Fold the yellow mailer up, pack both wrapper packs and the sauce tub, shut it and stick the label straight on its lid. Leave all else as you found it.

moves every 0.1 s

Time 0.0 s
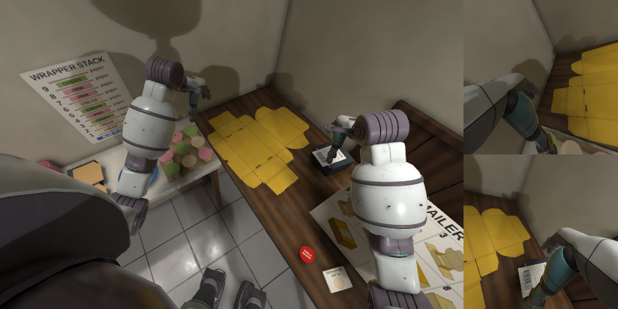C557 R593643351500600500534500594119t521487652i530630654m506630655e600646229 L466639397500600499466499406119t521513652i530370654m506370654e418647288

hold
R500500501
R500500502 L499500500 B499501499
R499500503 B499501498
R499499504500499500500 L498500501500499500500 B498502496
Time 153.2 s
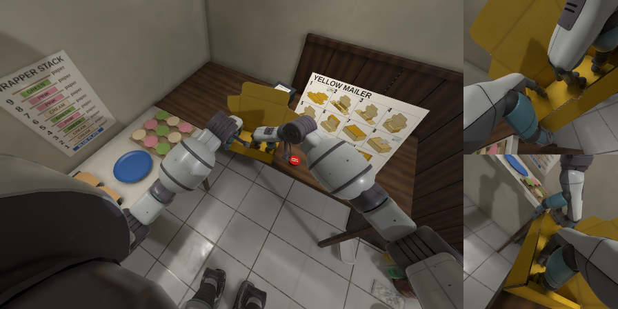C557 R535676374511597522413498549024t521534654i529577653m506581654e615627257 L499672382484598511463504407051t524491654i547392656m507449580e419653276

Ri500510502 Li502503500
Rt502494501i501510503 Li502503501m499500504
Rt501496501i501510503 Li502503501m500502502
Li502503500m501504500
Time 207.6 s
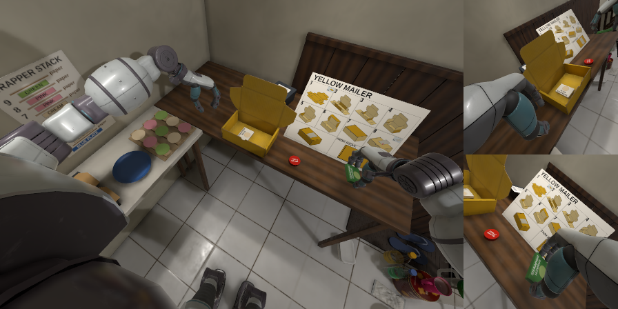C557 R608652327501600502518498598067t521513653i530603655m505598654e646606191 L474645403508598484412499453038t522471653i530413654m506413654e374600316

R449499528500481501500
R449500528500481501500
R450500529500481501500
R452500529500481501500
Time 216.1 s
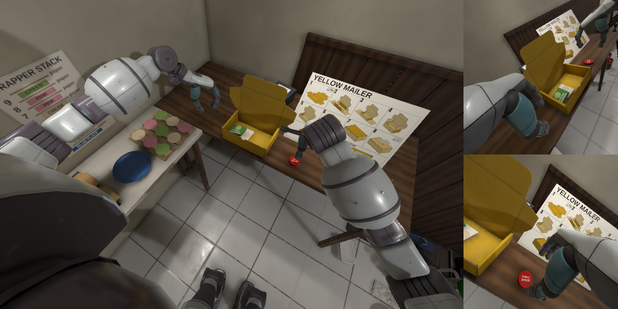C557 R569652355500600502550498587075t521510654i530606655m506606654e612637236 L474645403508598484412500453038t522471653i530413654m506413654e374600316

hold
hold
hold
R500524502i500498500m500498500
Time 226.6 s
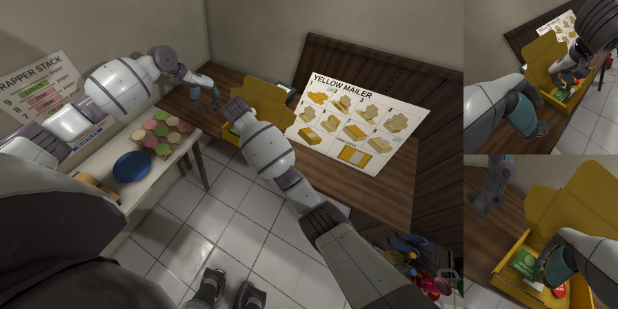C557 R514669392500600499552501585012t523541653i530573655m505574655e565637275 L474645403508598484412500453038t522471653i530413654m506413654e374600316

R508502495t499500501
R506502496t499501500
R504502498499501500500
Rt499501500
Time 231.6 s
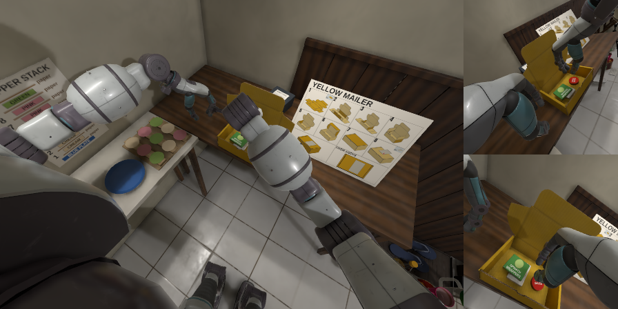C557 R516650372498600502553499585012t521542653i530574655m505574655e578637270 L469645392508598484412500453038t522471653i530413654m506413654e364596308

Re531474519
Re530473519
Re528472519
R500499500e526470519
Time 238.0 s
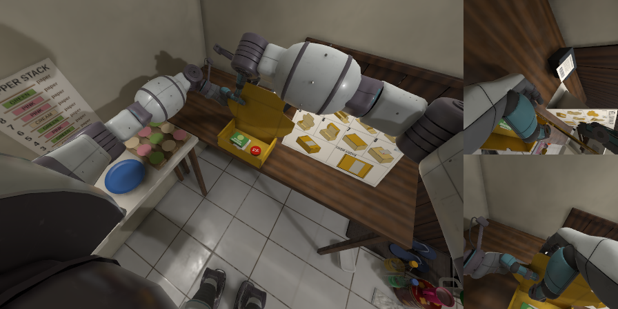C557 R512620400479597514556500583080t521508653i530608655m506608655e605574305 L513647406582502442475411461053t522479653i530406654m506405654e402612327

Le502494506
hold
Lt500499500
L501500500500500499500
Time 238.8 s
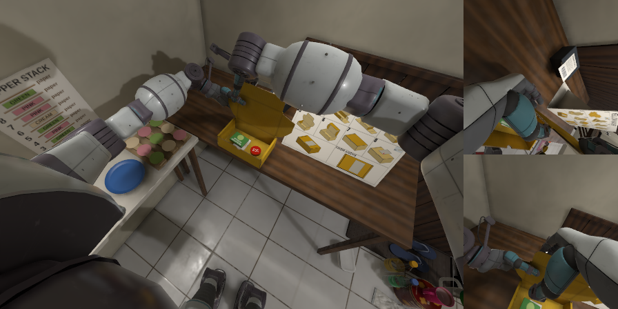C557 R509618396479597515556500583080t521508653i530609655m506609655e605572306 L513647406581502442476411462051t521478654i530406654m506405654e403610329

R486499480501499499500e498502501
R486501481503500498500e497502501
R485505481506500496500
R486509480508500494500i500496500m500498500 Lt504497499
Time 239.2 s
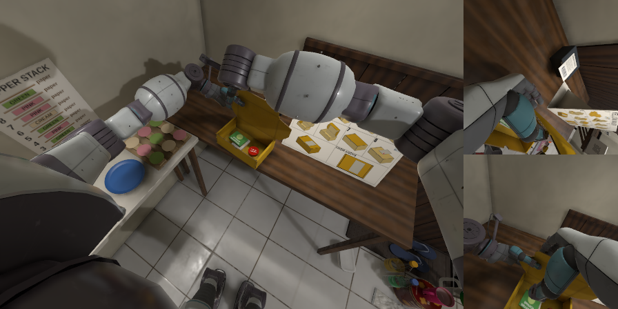C557 R504619388482596520556493583083t521508653i530612655m506612655e604573306 L513647406581502442475411462055t516481653i530406654m506405654e402611328

R486512480509499493500m500496500 Lt507496499
R488516482509499493500i500494500m500494499 Lt509494500
R489520485510500494500i499493500m500493499e490509502 L500502502t507494500i500501500
R491523487510500494500m500492499 L500506502t506490500i500504500m499502500
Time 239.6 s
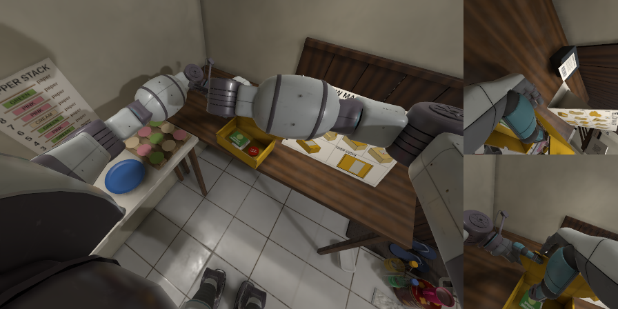C557 R500625383491594534554476581083t521508653i530609654m506613654e601577307 L513647406581502442475411461055t516482653i530407654m506405654e402611329

R493525491510500493500i499494500m500491499 L500510501t506485499i500506499m500504499
R497528495511500491500i500496500m500490499 L500514501i500506499
R500527501511501492500i501500500m499488499e489510502 L501513501
R504522506508501494500i501503500 Lt505493500i500499501
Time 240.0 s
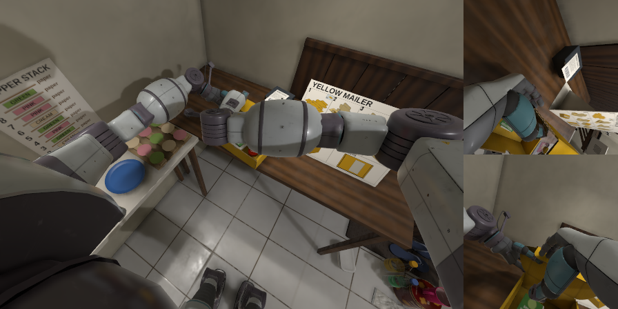C557 R500633382501588548550458575078t521508653i530605654m506608654e597581307 L513651406581502442475411462042t518473652i530413653m507409653e404612328

R506517510506500497500i500504500m499490500 Lt504498500i500497501m499499501
R507517509504500497500m500494500 Lt503501500i500496501
R505519507505500497500 Lt502502500m499498500
R504520506505500496500m500499501e495507500 Li500498500m499499500
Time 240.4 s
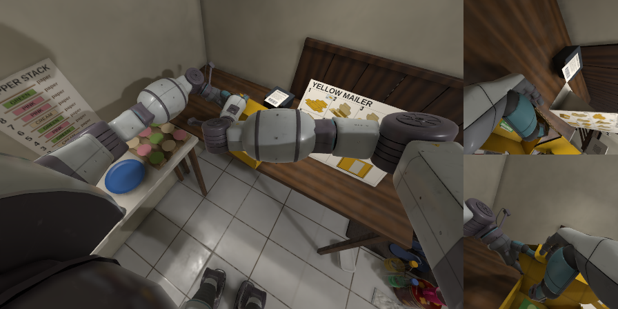C557 R502639385505584555548450572077t521508653i530608654m506602653e595583307 L513651406581502442475411462045t521474653i530409654m507407654e404612328

R503517504504500497500m500501501e496506500 Lt501502500i500498500m499499500
R502509503m500502501e498503500 Lt501499500i500502500m499503500
Rm500504502e500502499 Lt500503500i500499500m500499500
Rm499504502
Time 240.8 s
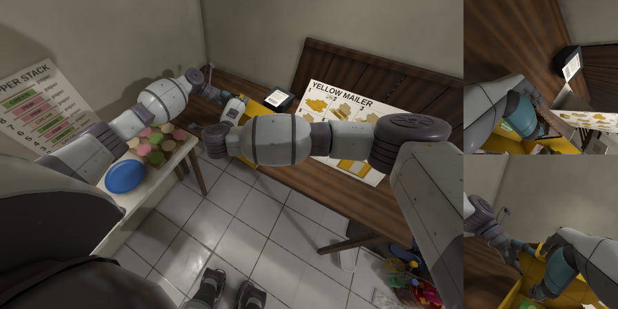C557 R502641386508581557547446570077t521508653i530608654m506603653e593584308 L513652406581502442475411463045t521473653i530409654m506407654e404612328

Rm499506502 Lt500504500
Rm499506502 Li500499500
R502505503m500506502 Lt499502500i500502500m499503500
Rm500506502
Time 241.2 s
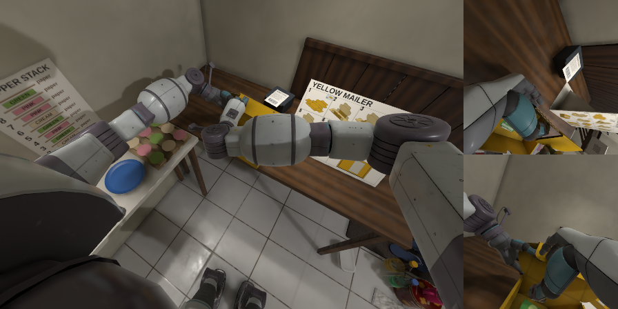C557 R502641386508581557547446570078t521508653i530608654m505606654e593584308 L513652406581501442475411463044t523472653i530408654m506407654e404612328

Rm500506501
Rm500506501
Rm500507501
R502500501498500502500
R499482495493500505500e510491499
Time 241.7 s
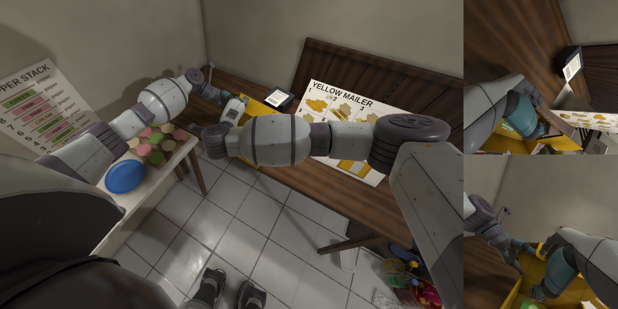C557 R502641385508582557547447570080t521508653i530608654m506608654e594584307 L513652406581501441475410463043t523472653i530409654m506407654e405612328

R497461488487500509500m500505501e517482499
R505446487485499511500e526474496
R518446487485499510500m500499500e534474491
R533453488487500508500m500496499e542476485
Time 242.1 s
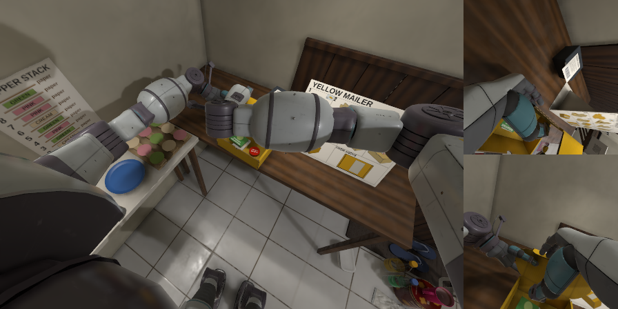C557 R504624380497591542552466578082t521508653i530608654m506613655e603576306 L513651406581502442475411463045t521474653i530409654m506408654e404612328

R542461485489500507500m500496499e547480478 L501500500501500499500
R548476478491500508500m500497499e553488467 L501498501506500496500m500501500
R551488471493499510500e558496456 L501495501513500492500
R551498464497499513500m500499500e562504443 L501493501517500489500t500503500i500497500m500498500
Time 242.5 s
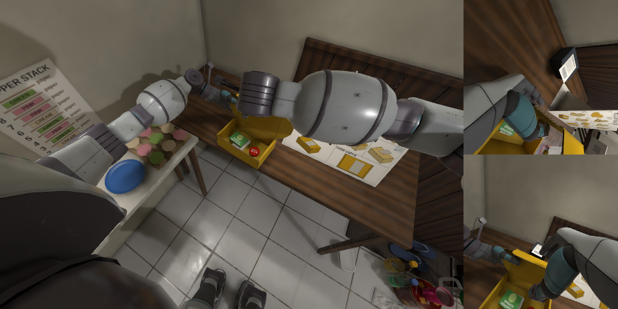C557 R521613371486594530555482582080t521508653i530608654m506609654e623571293 L513651406581502442470416455045t521475653i530409654m506409654e403614326

R551502461500499515500e563508432 L501493500517500488500t500504500m500497500
R548504460503498517500e561510422 L499493503516500488500i500497500
R545505462505498519500e556508414 L496494505514500490500
R542506465506498520500e548507410 L487496511509500493500
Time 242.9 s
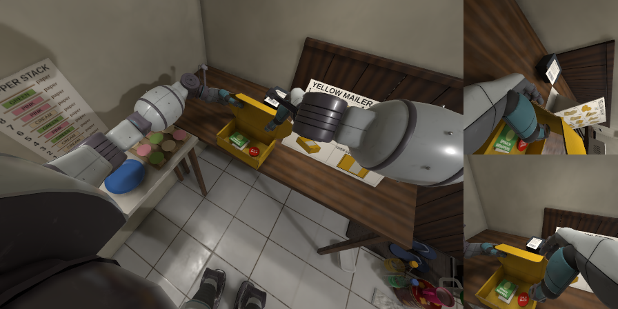C557 R538614355464588533556492583080t521508653i530608654m506608654e646574264 L513648407581503442459433438051t521478653i530406654m506406654e402618321

R539505468506499520500e540502409 L477496517
R535508472506499520500e531501413 L468499522
R532510479507499520500e522499421 L464500525
R535518495507499520500e514501434 L459502529
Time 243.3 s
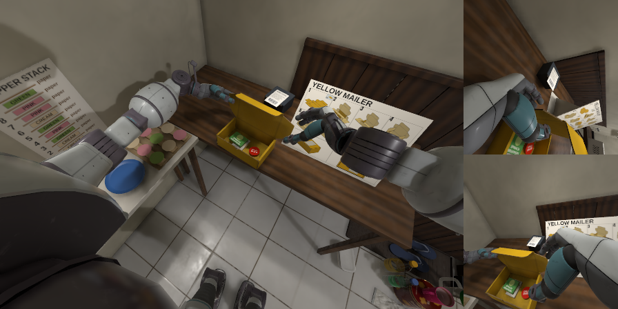C557 R551616345442572539556500583080t521508653i530608654m506608654e659575231 L502647416582503442457437436052t521478653i530406654m506406654e402616324

R540525511508500520500e507505449 L455499532501500500500
R543531524507500518500 L460493528506501500500
R542534532506501516500 L470489520513502500500
R539533538506501514500 L483484511518504500500
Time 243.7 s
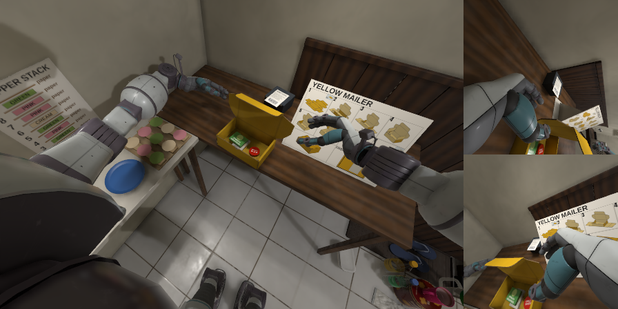C557 R566625352427552544555506583080t521508653i530608654m506608654e660578216 L486644426581507442456442431052t521478653i530406654m506406654e403610329

R535532538506502512500 L490484505520504500500
R523522526504502508500 L495484501520505499500
R510511512 L495484500521504499500
L497485498521504499500
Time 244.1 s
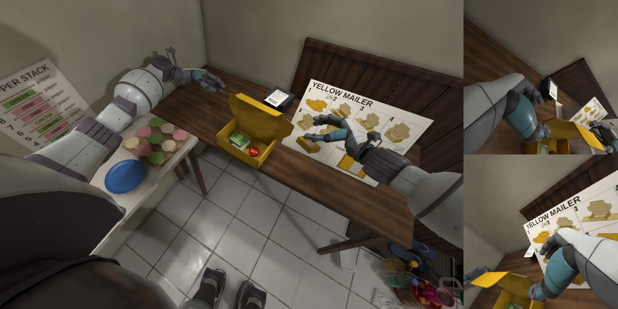C557 R576634362422541547555508583080t521508653i530608654m506608654e657586216 L483639427577523441451464421052t521478653i530406654m506406654e400609328

L497485497520504499500
L498485496520505498500e490500495
L498485498519504498500
L499491498513503499500
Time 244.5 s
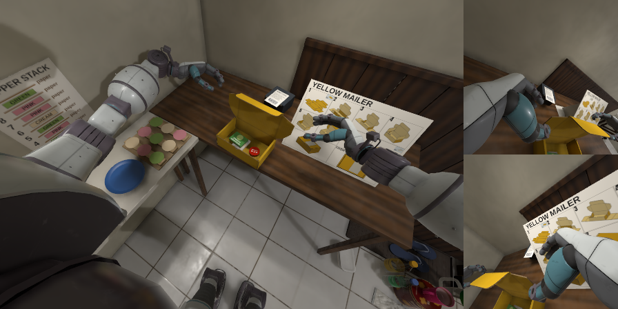C557 R576634363422541548556508583080t521508653i530608654m506608654e657587217 L482633426575538446445488417052t521478653i530406654m506406654e396609326

L500497499
hold
hold
hold
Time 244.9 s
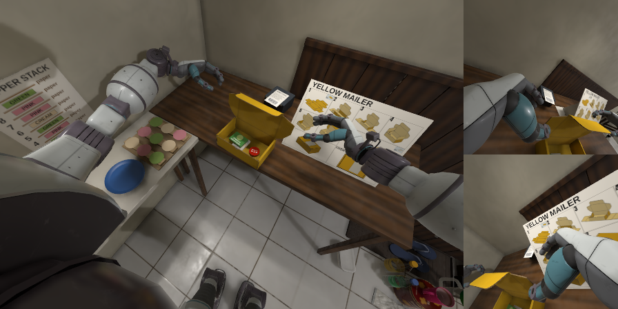C557 R576634363422541548556508583080t521508653i530608654m506608654e657587216 L482633426574541446444492417052t521478653i530406654m506406654e396609326

Le503503499
Le508508498
Le513513497
Le516515496
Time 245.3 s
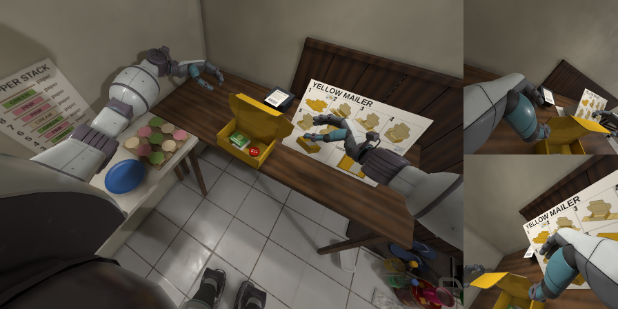C557 R575634363422541548556508583080t521508653i530608654m506608654e657587217 L481632426574540447445492417052t521478653i530406654m506406654e398612325

Le515513497
hold
hold
hold
Rt500501500i500498500m500499500 Lt500499500i500501500m500501500
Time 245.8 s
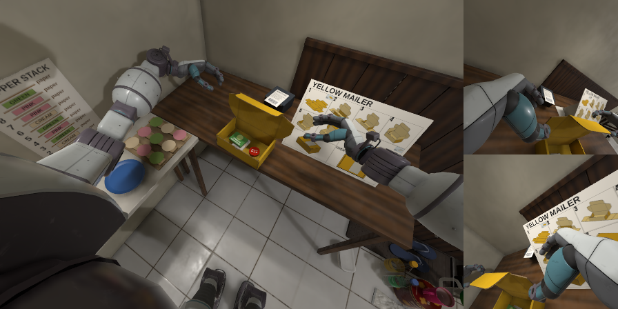C557 R576634363422541548556508583080t521508653i530608654m506608654e657587217 L482633426574540446444492417052t521478653i530406654m506406654e402616324

Rt500504500i500494500m500495500 Lt500495500i500504500m500505500
Rt500508500i500491500m500492500 Lt500492500i500508500m500508500
Rt500510500i500490500m500490500 Lt500489500i500510500m500510500
Rt500511500i500489500m500489500 Lt500498500i500503500m500499500
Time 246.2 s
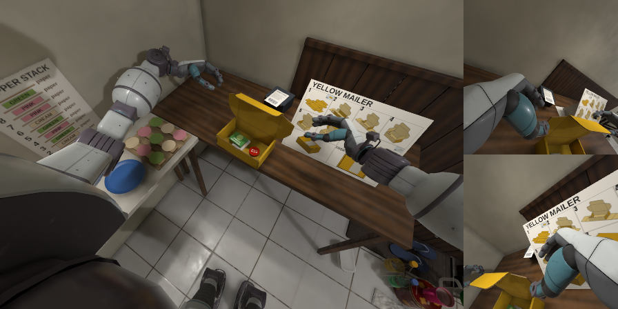C557 R576634363422541548556508583062t521516653i529598654m506599654e657587217 L482633426574540446444492417034t521469653i530415654m506415654e402615324

Rt500510500i500489500m500489500 Lt501494499i500504499m500502499
Rt500509500i500489500m500489500 Lt500502500i500500501m500501500
Rt500509500i500489500m500489500 Lt500499501i500503501m500504501
Rt500510500i500495500m500495500 Lt500499501i500503501m500504501
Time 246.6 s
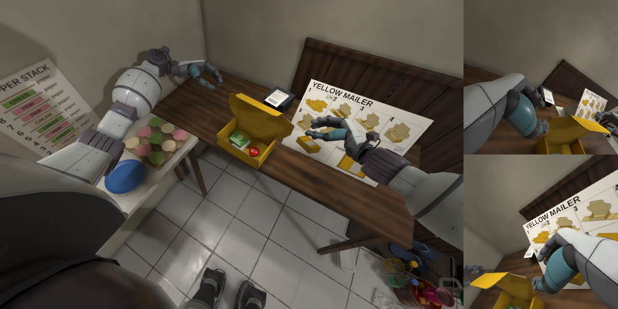C557 R576634363422541548556508583036t521528653i529584655m506585654e657587217 L482633426574540446444492417032t521469653i530416655m506416655e402615324

Rt500509500i500495500m500495500 Lt500497501m500504500
Rt500504500m500497500 Lt500495499i500505499
Ri500499500m500499500 Lt501484496i500512497m500506498
Rt501509498i500494499m500497499 Lt500499500i500500499m500501500
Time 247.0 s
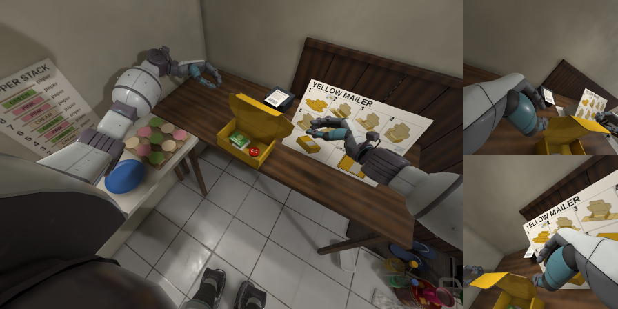C557 R576634363422541548556508583027t521534653i529581654m506582654e657587217 L482633426574540446444492417014t522459651i530426653m506422654e402615324

Rt500501500i500499500m500499500 Lm500499500
R498501501t500507498i500496499m500497499 L502500499i500493502
R484506504499503501500t499497501i500503501m500500501e494511509 L517507495499503501500
R467512509497506502500 L534516489497506502500
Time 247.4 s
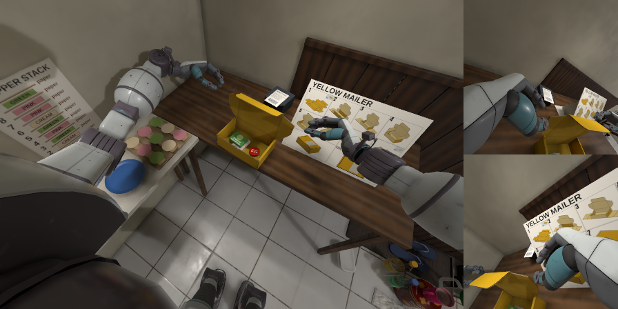C557 R572635364423541550557509581021t521538653i529579654m506580654e657588218 L486634425572540444442491419025t521465653i530419655m506419654e403616325

R462514513497505502500t500496501 L539519485497506502500
R469513515498503501500 L531517484
R476511515 L522512484
R479510513 L518510483
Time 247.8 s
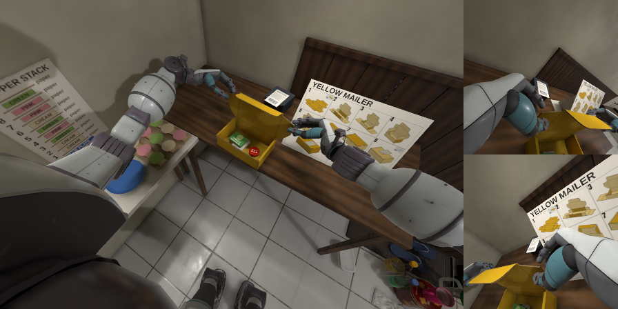C557 R560640369424541551560512579025t521535653i529581655m506581655e650599226 L497641418569540440439488421025t521465653i530419655m506419654e409620323

R486507508 L511506488
hold
hold
hold
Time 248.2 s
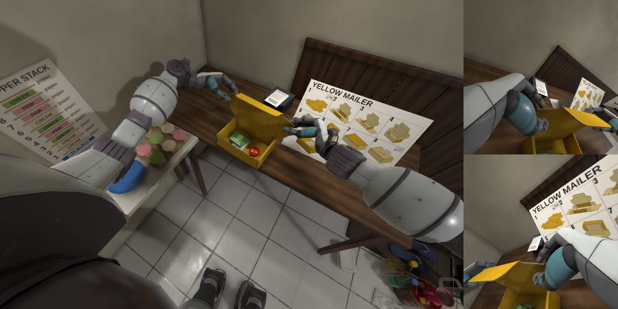C557 R557642371425541552560512579025t521535653i529581655m506581655e647602229 L499642416570540441440488421025t521465653i530419655m506419654e409622321

R500501500
hold
Rt500502500i500497500m500498500 Lt500498500i500503499m500501500
Rt500506500i500494500m500494500 Lt500495500i500507499m500504500
Ri500493500 Lt500495500i500506500
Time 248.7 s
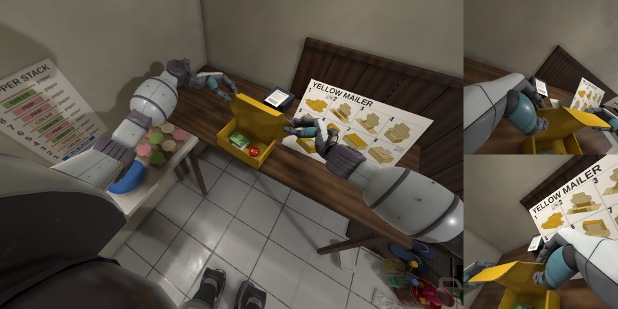C557 R557642371425541552560512579018t521538653i529577655m506577655e647602229 L499642416570540441440488421019t521462653i530423654m506422654e409622321

Rt500505500i500493500m500494500 Lt500495500i500504500m500504500
Rt500505500i500493500m500494500 Lt500496500i500505500m500504500
Rt500504500i500493500m500494500 Lt500496500i500505500m500504500
Rt500505500i500493499m500494499 Lt500496500i500505500m500505500
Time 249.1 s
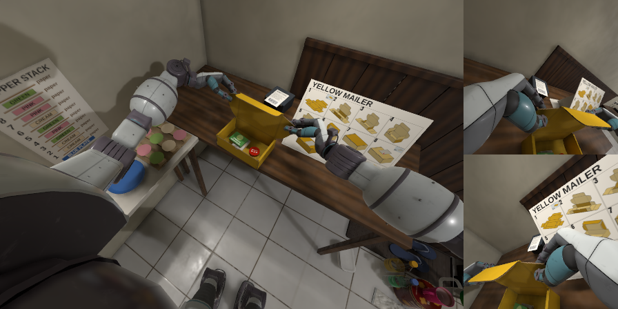C557 R557642371425541552560512579004t522544653i529568655m506570655e647602229 L499642416570540441439488421009t522457653i530429655m506426654e409622322

Rt500505500m500494499 Lt500496500i500505500m500505500
Rt500505500 Lt500496500i500506500m500505500
Rt501511496i500492497m500497498 Lt500496500m500505500
Rt503524490i500483493m501493496 Li500501499m500505500
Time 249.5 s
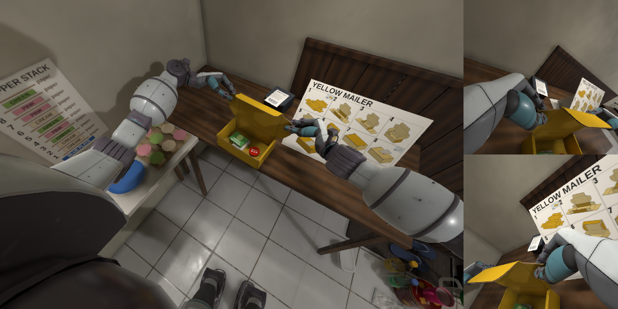C557 R557642371425541552560512579000t522547653i530566655m506567654e647602229 L499642416570540441440488421001t522454654i530433655m506432655e409622322

Rt504535482i499475488m501489493 Lt500494498i500505498m500501499
Rt504534483m501489494 Lt502480492i499514494m500504497
Rt504534484m500488494 Lt504468486i499522491m501508495
Lt504465483i498525488m501511494
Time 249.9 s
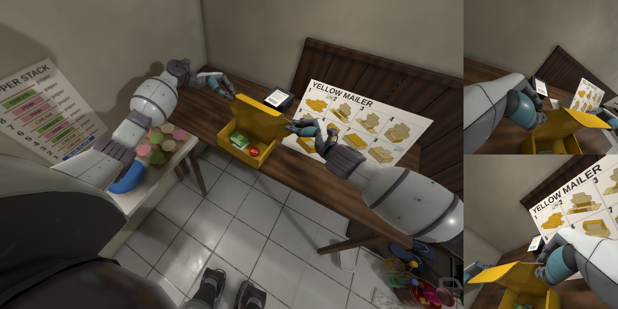C557 R557642371425541552560512579000t521548652i530565654m505566654e647602229 L499641416570540441439488421000t521451653i525434654m506433654e409622321

hold
Li503525488
Li499525488
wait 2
R500500499500501500500 L499500500500499500500
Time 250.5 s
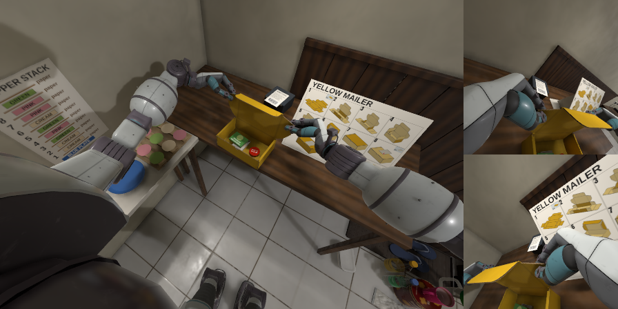C557 R557642371425541552560512579000t521548652i530564654m504566654e647602229 L499642416570540441440488421000t522451653i529435655m506433653e409622321

R499501497499507500500e495509498 L498502498500493501500
R496502495499514499500 L496503495501486502500
R494502493499519498500 L494503492501481502500
R493503492499520498500e477532500 L494503490502480501500
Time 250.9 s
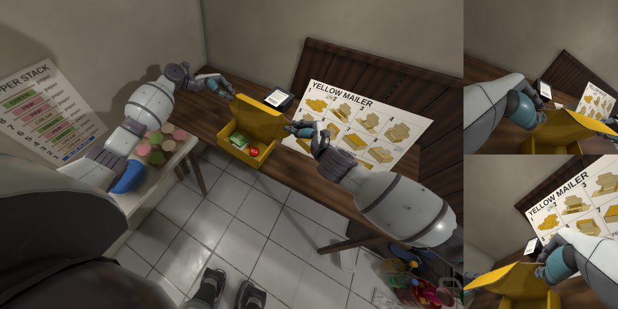C557 R556642370434542562572512568000t522548653i530564654m504566654e643609228 L499642415577542453453488413000t522451653i529435655m506433654e401625314

R492503493499521497500e474532505 L494503490502479501500
R491503494499521497500e471533508 L495503489502479501500
R489503493500521497500e466536509 L495503488502480500500
R487504492501521497500e462536511 L496504486503480499500
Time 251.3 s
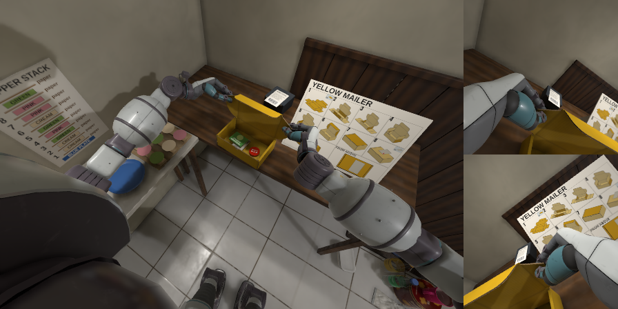C557 R554641368455544578588509546000t521548653i530564654m504567654e632621230 L497642412587545477479491403000t522451652i529435655m506432654e390629299

R486504492502521496500e458536512 L496504484504480498500
R484505493503520495500e455535513 L497504483505480498500e498523454
R483505493504520495500e453533514 L499505482506481496500e514532449
R482506494506520495500 L500505481506482495500e530539443
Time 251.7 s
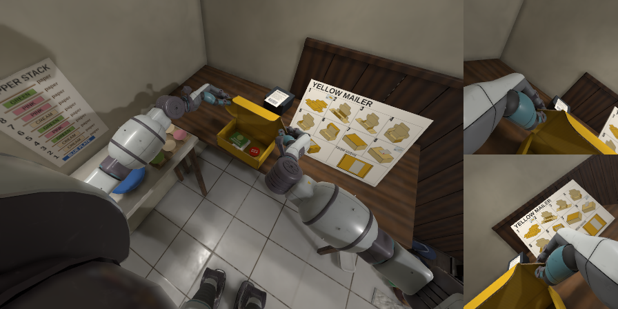C557 R550642365480542588598502521000t521548652i530564654m504567654e617634235 L495642407590542505506499400000t521450652i529435655m506431654e388637282

R480507494507519495500e445533509 L501506480506482494500e543541439
R478508495507517495500e438534502 L502506479506483494500e552540438
R477508497506514496500e438532497 L504506478506486494500
R477508500505511497500i499476488m502490495e443526496 L507506479505490495500
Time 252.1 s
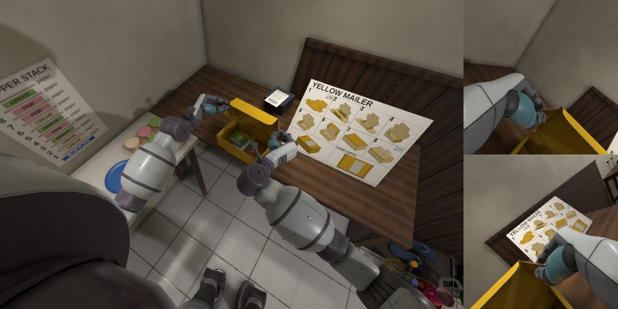C557 R544643362504534594600495498000t522548653i530565654m504565654e595647236 L494643400590534529529506404000t522450652i529434655m506433654e405652258

R483506502503506498500e462516497 L507504486503494497500
hold
L506502498
R497504503499499500500
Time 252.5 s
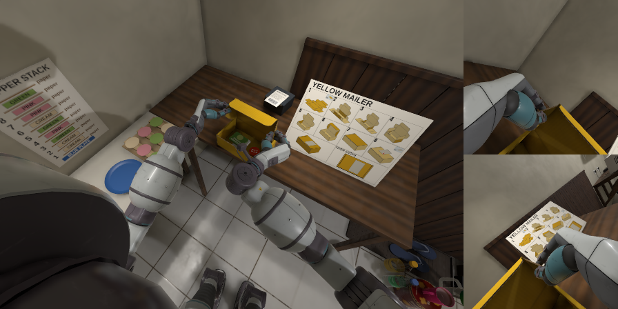C557 R541643362511530595599493491000t522548653i529566655m505564653e585651235 L494644397588530535535507407000t522451653i529433655m506434653e413655250

hold
hold
R494501506497500502500t501520492i500485494m501496498e489503503 L509499498497500502500t501481493i500515494m500505498
R493498510495502504500t500502500i500499500m500499500e477506505 L513495497495498503500t500498500i500502500m500501500
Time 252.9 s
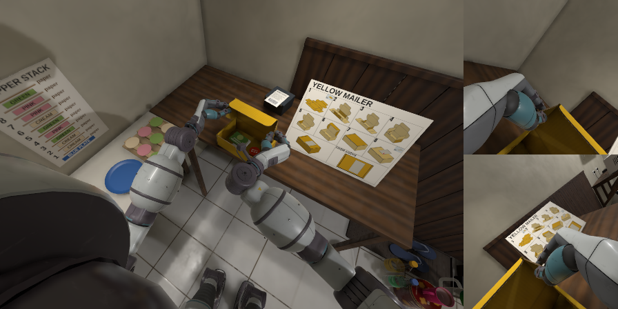C557 R541643362512531594599494490000t522548653i529567655m505565653e584651235 L495644397588531536535507407000t523451653i529433655m506434653e415656250

R492496513494503505500t500499500i500501500m500501500e470507507 L516494497494497504500t500501500i500499500m500499500e533508498
R492497513494503504500e471505508 L515494498494497504500e527505502
R493498513494503504500t499500499i500498499m500500499e475503511 L514496499494497505500t499499499i500502499m500499500e520503506
R495498512494502504500i500497499m500500499 L513497500494497505500t499499499i500503499m500499499e515502508
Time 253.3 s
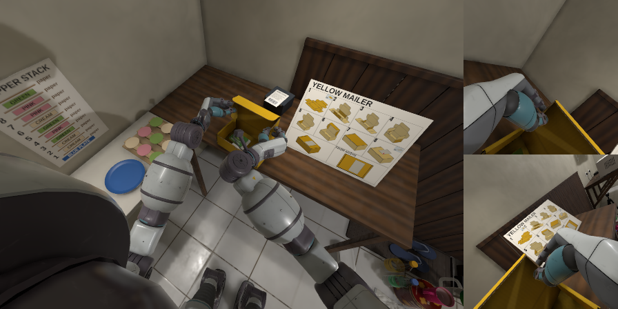C557 R539641366515538591599499484007t523543654i529573656m505568654e573653238 L500642397584539537540501408006t523455654i529426657m506431654e427659250

R496500509495500503500t499498499i500499498m500502499 L509498500t499501499i500501498m500497499
R500501504498498502500t498497499i500501498m500506499 L504500501498501501500t499503499i500497498m500493500
R508502496499492501500i501500497m501507500 L494501507500508500500t498504499i501499497e474494517
R518501490500485500500t498498500 L486501514500515500500i501501497m500497501e450486532
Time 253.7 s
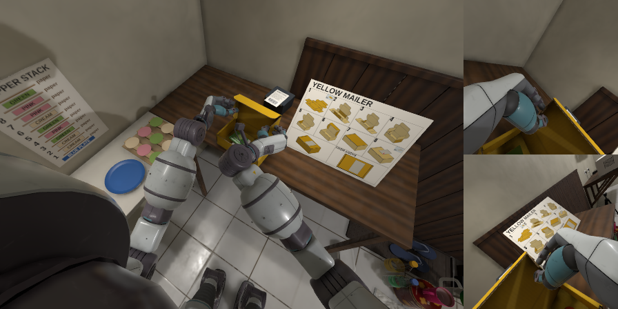C557 R539641367512542590599501487014t522540653i529576655m505574654e573653238 L501641397584542535539499408014t522458653i529423655m506425654e426658253

R522501491500480500500t499500500m500501501 L484500519500520500500t499501501i501502498e432475545
R520500493500479501500t500502500i500498499 L488500517500521500500t500499501i501503499
R516500487500482501500m500499500 L482501513499518500500
R514500477500485501500i500499501e550484466 L473503507499515500500i500502500
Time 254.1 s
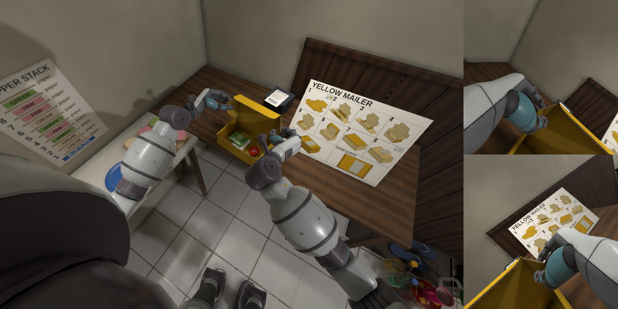C557 R546641364488542590599502512013t521541653i530574653m505575654e594649226 L495642403590542512514499401013t521459653i531425653m506425654e400647270

R513500471500486500500e549482465 L467501504499514500500i499500501
R514499472500486499500e549477467 L468500504500514501500
R515501482499483499500e551471472 L477502510500516502500
R517500493498480499500e555463480 L487502515500519502500i500500501
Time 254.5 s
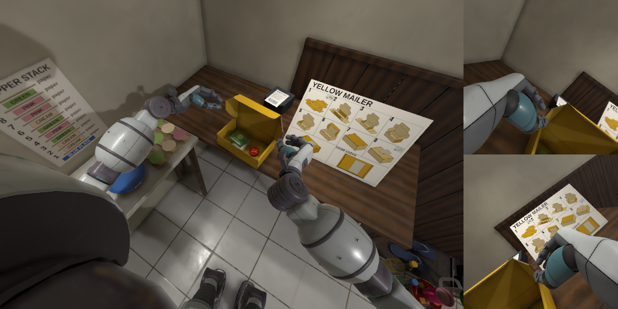C557 R550641353471543586595501532013t521541653i530574654m506575654e614640214 L484641405590543494494499400013t521459653i530425654m506425654e382634281

R519502501497479499500e555458486 L494503518500521503500
R519502503497479499500e552455491 L497503518501521503500
R518503504497478499500e548453494 L499503518501521503500
R518503506497478499500e544453498 L501503518501521503500
